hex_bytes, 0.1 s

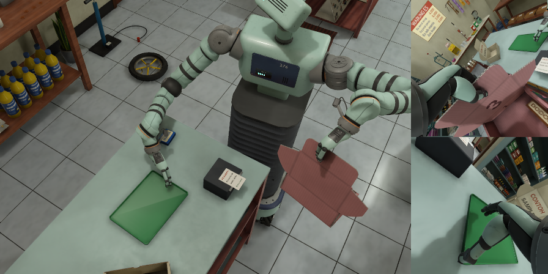R -153 1343 802, -5 100 -8, 50 -4 -86, 81, tips 12 -17 99, 18 96 101, 3 96 102. L 370 984 658, -7 100 -5, 75 9 66, 0, tips 13 -33 104, 17 -44 106, 4 -44 104. Base. Camera 2180, 1 80 59, 100 -2 0

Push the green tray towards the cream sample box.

7A17E480C8118168EF019800800800800800800800800800800800800800800800FFF800800800800800800800800800800800800
